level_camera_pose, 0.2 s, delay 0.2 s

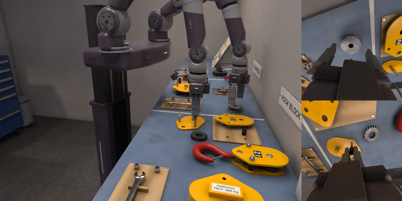R 167 331 783, 0 100 0, -26 0 -97, 15. L 386 341 956, 1 100 -1, -65 0 -76, 94. Base. Camera 1301, -1 34 94, 100 2 0
R542583446500600500474500403015 L597585489501600499435500424094 B500500500

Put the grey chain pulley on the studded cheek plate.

R542591446501600500474500403012 L597594490
